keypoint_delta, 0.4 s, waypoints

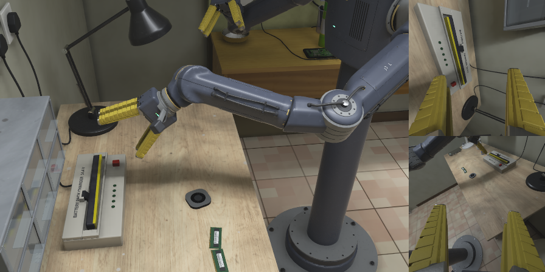R 54 595 1402, -15 54 -83, -86 34 37, 110. L -218 655 879, -80 59 -9, -58 -81 -6, 110. Camera 860, 0 60 80, 100 0 0

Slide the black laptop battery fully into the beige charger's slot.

done
